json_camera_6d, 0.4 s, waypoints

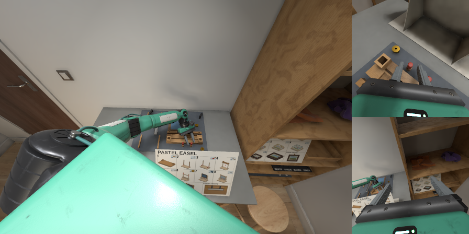R 509 120 233, 12 -41 90, 99 8 -9, 110. L 105 177 900, 33 93 14, -89 36 -29, 38. Base. Head 32 50. Camera 864, 0 -64 -77
{"right": {"position": [0.509, 0.120, 0.233], "rotation": [0.032, -0.909, -0.416, 0.993, 0.077, -0.092], "gripper": 0.110}, "left": {"position": [0.105, 0.177, 0.900], "rotation": [0.323, 0.030, -0.946, -0.888, 0.355, -0.292], "gripper": 0.038}, "base": [0.000, 0.000, 0.000], "head": [0.561, 0.872]}

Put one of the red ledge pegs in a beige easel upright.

{"right": {"position": [0.509, 0.120, 0.233], "rotation": [0.031, -0.909, -0.416, 0.993, 0.076, -0.093], "gripper": 0.110}, "left": {"position": [0.108, 0.186, 0.902], "rotation": [0.324, 0.030, -0.946, -0.887, 0.356, -0.293], "gripper": 0.038}, "base": [0.000, 0.000, 0.000], "head": [0.561, 0.872]}
